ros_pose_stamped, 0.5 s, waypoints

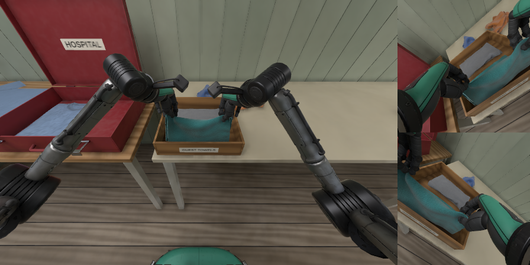R 526 -92 173, 8 8 -99, 99 14 9, 0, tips 19 44 123, 24 59 127, 5 56 126, -12 49 122, -28 51 109. L 526 96 187, 8 -8 -99, -99 14 -9, 0, tips 17 -49 121, 24 -59 126, 3 -57 126, -13 -50 122, -28 -52 109. Base. Head 0 36. Camera 154 0 472, 71 0 -70, 0 -100 0
right_pose: {position: {x: 0.5258, y: -0.0920, z: 0.1733}, orientation: {x: 0.652, y: 0.756, z: 0.057, w: 0.004}}
right_gripper: {position: 0.0000}
right_thumb: {thumb_x: 0.0186, thumb_y: 0.0443, thumb_z: 0.1227}
right_index: {index_x: 0.0242, index_y: 0.0592, index_z: 0.1267}
right_middle: {middle_x: 0.0048, middle_y: 0.0563, middle_z: 0.1260}
right_ring: {ring_x: -0.0121, ring_y: 0.0492, ring_z: 0.1220}
right_little: {little_x: -0.0279, little_y: 0.0510, little_z: 0.1094}
left_pose: {position: {x: 0.5263, y: 0.0957, z: 0.1866}, orientation: {x: -0.655, y: 0.753, z: -0.057, w: 0.004}}
left_gripper: {position: 0.0000}
left_thumb: {thumb_x: 0.0170, thumb_y: -0.0490, thumb_z: 0.1207}
left_index: {index_x: 0.0244, index_y: -0.0587, index_z: 0.1262}
left_middle: {middle_x: 0.0035, middle_y: -0.0575, middle_z: 0.1257}
left_ring: {ring_x: -0.0126, ring_y: -0.0505, ring_z: 0.1216}
left_little: {little_x: -0.0279, little_y: -0.0522, little_z: 0.1093}
base: {forward: 0.0000, left: 0.0000, turn_left: 0.000}
head: {pan: 0.002, tilt: 0.628}

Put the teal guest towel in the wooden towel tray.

right_pose: {position: {x: 0.5329, y: -0.0916, z: 0.1347}, orientation: {x: 0.655, y: 0.755, z: 0.023, w: -0.027}}
right_thumb: {thumb_x: 0.0203, thumb_y: 0.0761, thumb_z: 0.1044}
right_index: {index_x: 0.0190, index_y: 0.0339, index_z: 0.1155}
right_middle: {middle_x: 0.0047, middle_y: 0.0447, middle_z: 0.1204}
right_ring: {ring_x: -0.0121, ring_y: 0.0491, ring_z: 0.1220}
right_little: {little_x: -0.0278, little_y: 0.0510, little_z: 0.1094}
left_pose: {position: {x: 0.5340, y: 0.0963, z: 0.1448}, orientation: {x: -0.657, y: 0.753, z: -0.020, w: -0.029}}
left_thumb: {thumb_x: 0.0201, thumb_y: -0.0746, thumb_z: 0.1053}
left_index: {index_x: 0.0194, index_y: -0.0357, index_z: 0.1153}
left_middle: {middle_x: 0.0047, middle_y: -0.0453, middle_z: 0.1194}
left_ring: {ring_x: -0.0126, ring_y: -0.0504, ring_z: 0.1216}
base: {forward: -0.0001, left: 0.0002, turn_left: 0.000}
